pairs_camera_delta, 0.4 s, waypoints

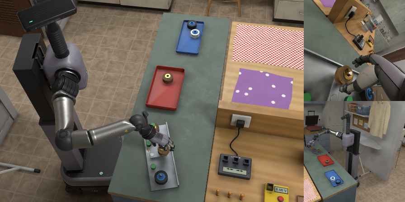R 49 202 1583, 7 60 80, 96 19 -22, 63, tips 12 1 105, 20 77 106, 6 77 106, -9 33 55. Base. Camera 2381, -7 -60 -80

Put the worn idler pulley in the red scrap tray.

position x=+1 y=+15 z=+22 thumb thumb_x=+0 thumb_y=+0 thumb_z=+0 index index_x=+0 index_y=+0 index_z=+0 middle middle_x=+0 middle_y=+0 middle_z=+0 ring ring_x=+0 ring_y=+0 ring_z=+0 | base forward=+0 left=+0 turn_left=+0.0
